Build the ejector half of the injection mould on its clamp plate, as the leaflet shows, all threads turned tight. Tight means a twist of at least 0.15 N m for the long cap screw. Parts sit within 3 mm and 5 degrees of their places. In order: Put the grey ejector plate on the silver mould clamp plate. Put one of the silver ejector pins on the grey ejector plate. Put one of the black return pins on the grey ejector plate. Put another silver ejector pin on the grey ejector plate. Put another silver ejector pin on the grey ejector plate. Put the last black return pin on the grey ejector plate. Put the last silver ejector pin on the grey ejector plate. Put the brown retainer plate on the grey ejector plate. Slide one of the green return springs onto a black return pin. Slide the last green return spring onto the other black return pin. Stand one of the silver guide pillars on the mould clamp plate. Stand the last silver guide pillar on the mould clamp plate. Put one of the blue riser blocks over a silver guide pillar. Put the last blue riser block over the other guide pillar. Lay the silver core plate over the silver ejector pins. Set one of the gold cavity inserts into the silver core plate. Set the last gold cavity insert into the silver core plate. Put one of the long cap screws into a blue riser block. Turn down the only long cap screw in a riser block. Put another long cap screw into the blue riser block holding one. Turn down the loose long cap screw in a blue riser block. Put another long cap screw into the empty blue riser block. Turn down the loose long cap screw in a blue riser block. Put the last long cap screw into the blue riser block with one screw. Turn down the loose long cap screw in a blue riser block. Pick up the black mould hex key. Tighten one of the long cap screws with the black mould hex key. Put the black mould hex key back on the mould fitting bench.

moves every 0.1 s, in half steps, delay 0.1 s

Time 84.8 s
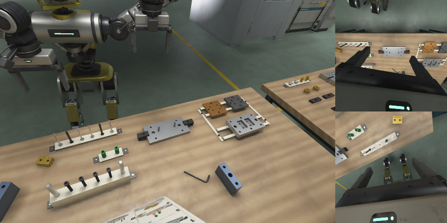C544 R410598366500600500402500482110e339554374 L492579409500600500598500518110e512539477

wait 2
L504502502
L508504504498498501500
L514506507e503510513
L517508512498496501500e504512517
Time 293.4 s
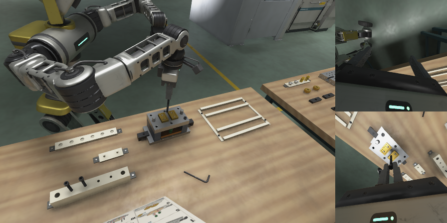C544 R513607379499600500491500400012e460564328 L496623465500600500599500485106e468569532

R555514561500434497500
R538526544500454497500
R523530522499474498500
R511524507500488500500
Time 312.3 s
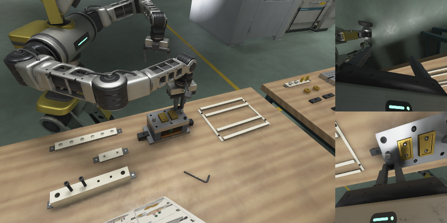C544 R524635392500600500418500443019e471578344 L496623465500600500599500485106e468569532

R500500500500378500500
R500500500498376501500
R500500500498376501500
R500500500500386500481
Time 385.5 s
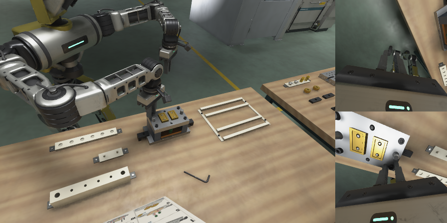C544 R495635379500600500453500412019e443580329 L511623445500600500461500408019e492572514

R500502500500378500500
R500500500500386500481
R500498500500428500500
R500500500498472501500
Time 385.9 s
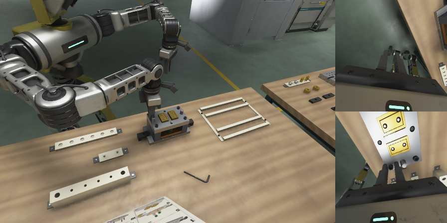C544 R495635379500600501537500407012e443580329 L511623445500600500461500408019e492572514

hold
hold
hold
R500500500499550498500
R500500500499600498500
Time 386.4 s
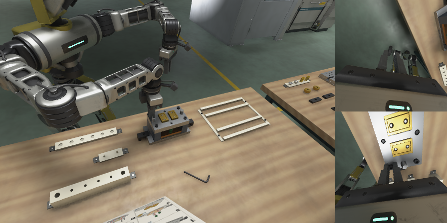C544 R495635379500600500539500408012e443580329 L511623445500600500461500408019e492572514

R500500500500622500500
R500500500500622500500
R500500500500622500500
R500500500500622500500
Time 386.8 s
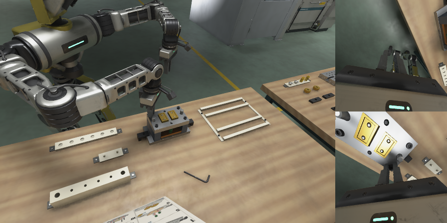C544 R495635379500600499452500413012e443580329 L511623445500600500461500408019e492572514

R500500500500624500500
R500500500500624500500
R500498500500622500500
R500498500500622500500
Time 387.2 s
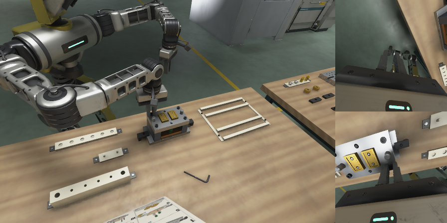C544 R495635379500600500401499484012e443580329 L511623445500600500461500408019e492572514

R500498500500622500500
R500498500500622500500
R500498500500624500500
R502498499500624500500
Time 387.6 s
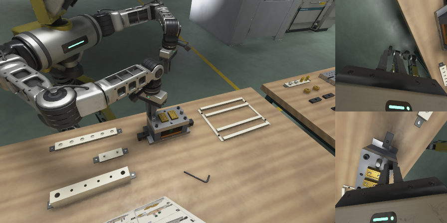C544 R495635379499600500426499567012e443581329 L511623445500600500461500408019e492572514

R502498499500622500500
R502498499500622500500
R502498499500624500500
R502498499500624500500
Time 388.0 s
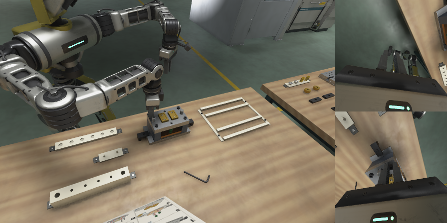C544 R495635379500600501495499600012e443581329 L511623445500600500461500408019e492572514

R502498499500622500500
R502498499500622500500
R502498499498624501500e501494502
R502498499498624501500
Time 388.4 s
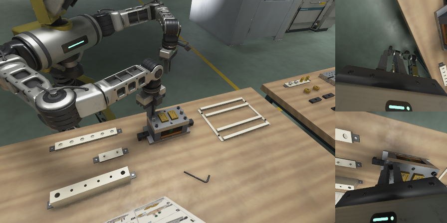C544 R495635379500600501582500557012e443581329 L511623445500600500461500408019e492572514

R502498499500622500500
R502498499499614498510
R502498499500574500507
R502498499500520500500
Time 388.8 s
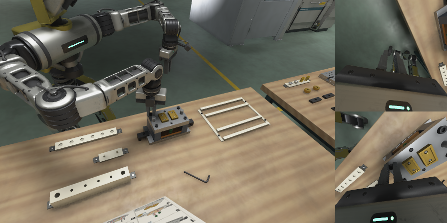C544 R495635379500600500599500485012e443581329 L511623445500600500461500408019e492572514

R502498499500454500500
R502498499499404498500
R502498499499382498500
R500500500500376500500
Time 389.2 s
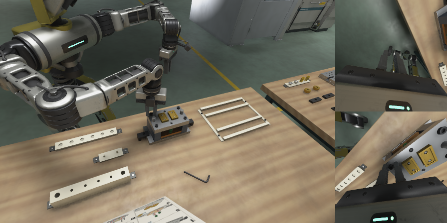C544 R495635379500600500598499518019e443580329 L511623445500600500461500408019e492572514

R498500501500376500500
R498500501500376500500
R500500500500378500500
R500500500500378500500
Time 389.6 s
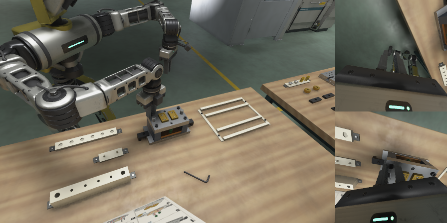C544 R495635379500600501556499583019e443580329 L511623445500600500461500408019e492572514

R500500500500378500500
R500500500500376500500
R500500500500376500500
R500500500500378500500
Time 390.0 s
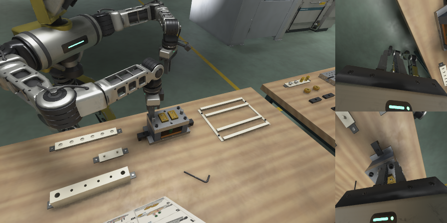C544 R495635379500600500471500596019e443580329 L511623445500600500461500408019e492572514

R500500500500378500500
R500500500500378500500
R500500500500378500500
R499500498500378500500
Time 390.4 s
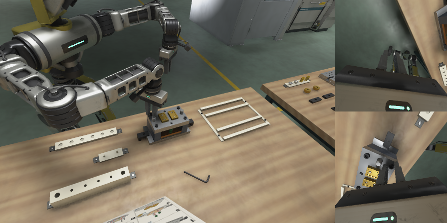C544 R495635379499600500403499526019e443580329 L511623445500600500461500408019e492572514

R500500500500376500500
R500500500500376500500
R500500500500378500500
R500500500500378500500
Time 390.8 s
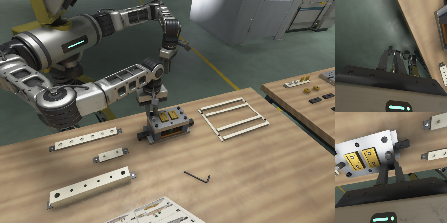C544 R495635379500600500414500450019e443580329 L511623445500600500461500408019e492572514

R500500500500378500500
R500500500500378500500
R500500500500378500500
R500500500500386500481
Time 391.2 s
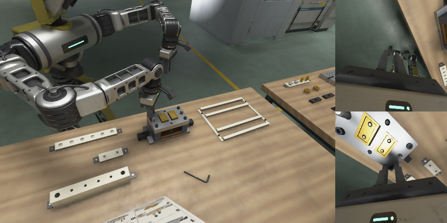C544 R495635379500600500485500401019e443580329 L511623445500600500461500408019e492572514

R500500500500426500500
hold
R502500499500496500500
hold
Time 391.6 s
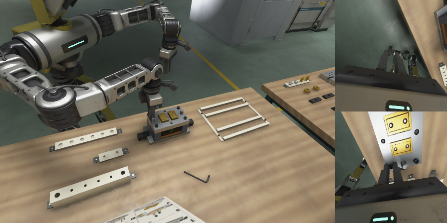C544 R495635379500600500539500408012e443580329 L511623445500600500461500408019e492572514

hold
R502500499500550500500
R502500499500600500500
R502500499500622500500
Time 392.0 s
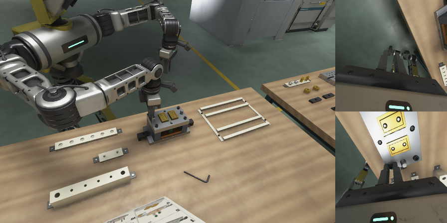C544 R495635379500600500506500400012e443580329 L511623445500600500461500408019e492572514

R502500499500624500500
R502500499500624500500
R502500499500624500500
R502500499500626500500e502494499
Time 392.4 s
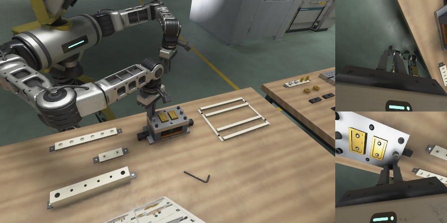C544 R495635379500600500426500433012e443581329 L511623445500600500461500408019e492572514

R502500499500626500500
R502500499500624500500
R502500499500624500500
R502500499500624500500
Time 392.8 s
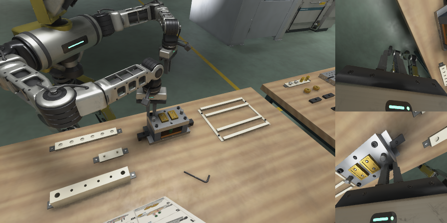C544 R495635379500600500400500505012e443580329 L510623445500600500461500408019e492572514

R502500499500624500500
R502500499500624500500
R502500499500624500500
R502500499500624500500
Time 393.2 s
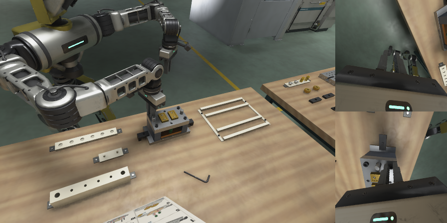C544 R495635379500600500442500581012e443580329 L510623445500600500461500408019e492572514

R502500499500626500500
R502500499500626500500
R502500499500624500500
R502498499500624500500
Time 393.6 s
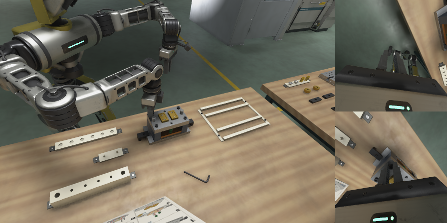C544 R495635379500600500538500592012e443581329 L511623445500600500461500408019e492572514

R502498499500624500500
R502498499500624500500
R502498499500624500500
R502498499500624500500
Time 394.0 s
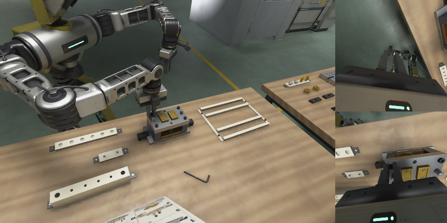C544 R495635379500600501596500528012e443581329 L511623445500600500461500408019e492572514

R502498499500616500510
R502498499500574500507
R500498500500522500500
R498500501500456500500
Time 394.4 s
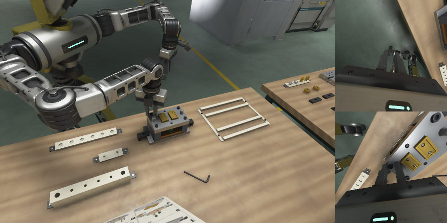C544 R495635379501600500597500475019e443581329 L511623445500600500461500408019e492572514

R500500500500406500500
R500500500498382501500
R500500500498378501500
R500500500500376500500
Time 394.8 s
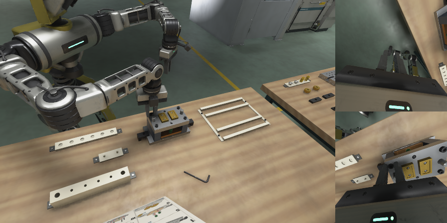C544 R495635379500600500592500539019e443581329 L511623445500600500461500408019e492572514

R500500500500376500500
R500500500500378500500
R500500500500378500500
R500500500500378500500
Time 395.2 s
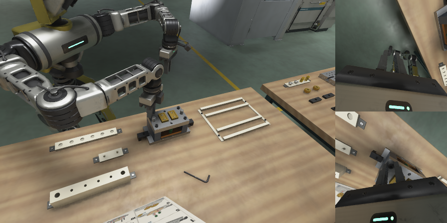C544 R495635379500600500526500596019e443581329 L511623445500600500461500408019e492572514

R500500500500378500500
R500500500500376500500
R500500500500376500500
R500500500500378500500
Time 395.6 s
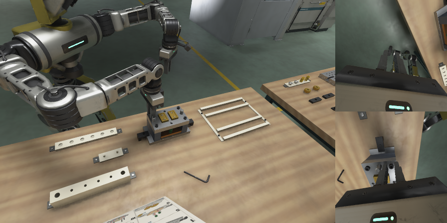C544 R495635379500600500441500580019e443581329 L511623445500600500461500408019e492572514

R500500500500378500500
R500500500500378500500
R500500500500378500500
R500500500500378500500
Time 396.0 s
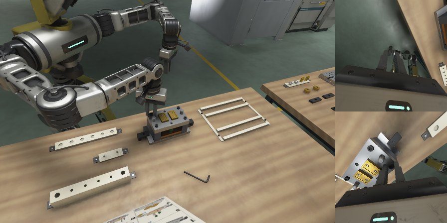C544 R495635379500600500400500504019e443581329 L511623445500600500461500408019e492572514

R500500500500376500500
R500500500500376500500
R500500500500378500500
R500500500500378500500
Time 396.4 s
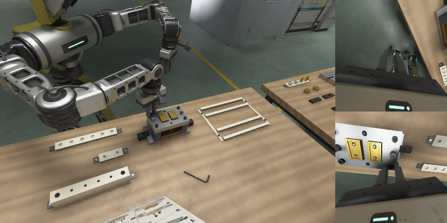C544 R495635379500600500435500424019e443581329 L511623445500600500461500408019e492572514

R500500500500378500500
R500500500498378501500
R500500500498386501481
R500500500500426500500
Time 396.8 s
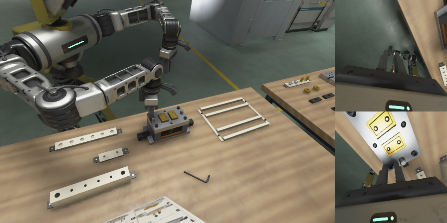C544 R495635379500600500527500404012e443580329 L511623445500600500461500408019e492572514

R502500499500472500500
hold
hold
hold
R502500499500550500500
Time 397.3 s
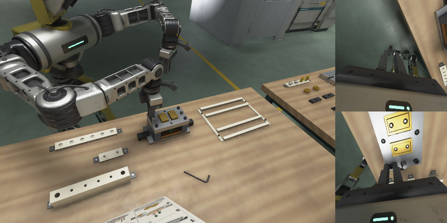C544 R495635379500600500539500408012e443581329 L510623445500600500461500408019e492572514

R502500499500600500500
R502500499500622500500
R502500499500624500500
R500500500500626500500e502494499
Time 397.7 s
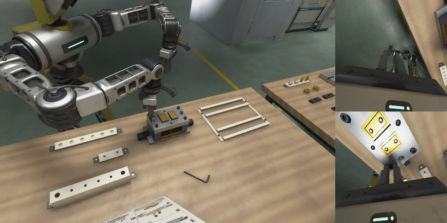C544 R495635379500600500473500404012e443581329 L511623445500600500461500408019e492572514

R500500500500626500500
R500500500500624500500
R500500500500622500500
R500500500500622500500
